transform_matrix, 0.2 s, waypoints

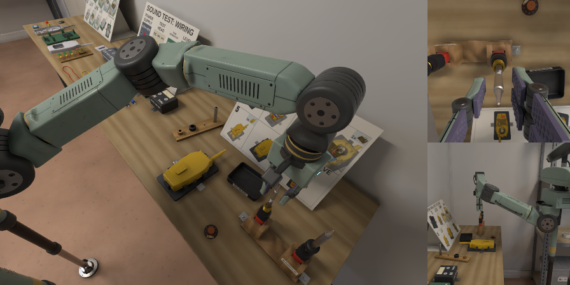R 581 -467 996, 0 0 -100, 17 99 0, 30. Base. Camera 298 -490 1407, 54 39 -75, 64 -76 6
matrix: -0.985 0.170 0.000 0.581 0.170 0.985 0.001 -0.467 0.000 0.001 -1.000 0.996; gripper: 0.030
base: 0.000 0.000 0.000

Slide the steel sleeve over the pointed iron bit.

matrix: -0.985 0.170 0.000 0.581 0.170 0.985 0.002 -0.467 0.000 0.002 -1.000 1.005
